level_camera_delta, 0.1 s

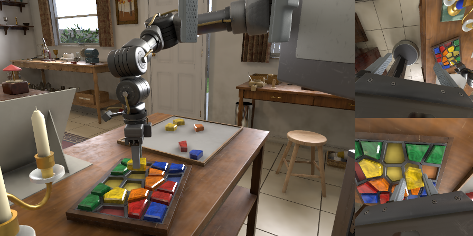R -120 335 670, 0 100 0, -4 0 100, 44. L 54 -11 284, 0 100 0, -64 0 77, 110. Base. Camera 406, 0 29 96, 100 0 0

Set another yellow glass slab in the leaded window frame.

R496501496500499501490 L501499501 B500500500
